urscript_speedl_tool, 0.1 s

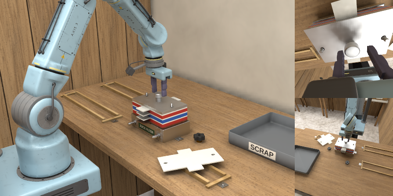R 5 482 1385, 0 100 0, 57 0 -82, 46. Base. Camera 634, -2 35 94, 100 5 0

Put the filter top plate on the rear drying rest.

speedl(in_tool([0.002, 0.002, 0.067, 0.00, 0.00, 0.00]), a=5)
rq_move(91)
set_base([0.000, 0.000, 0.00])
